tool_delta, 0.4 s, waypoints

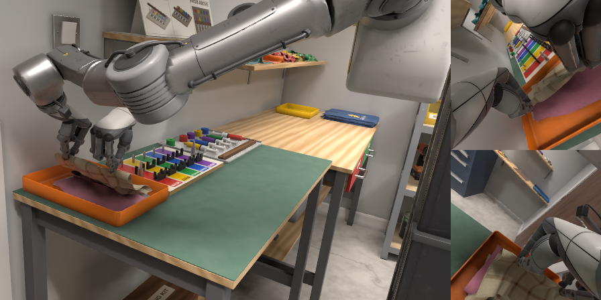R -240 331 831, -14 99 -6, -45 -11 -89, 0, tips 15 31 134, 20 43 131, 7 49 68, -11 47 60. L -359 333 912, -20 97 10, -45 0 -89, 0, tips 17 -41 135, 18 -55 135, 7 -48 68, -11 -46 60. Base. Camera 434, 3 29 96, 99 -11 0

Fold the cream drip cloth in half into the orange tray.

R501516513500500499500t503529490i503483490m500499501r500500500 L503517510499500500501t504470486i506530484m500500500r500502502 B500501500
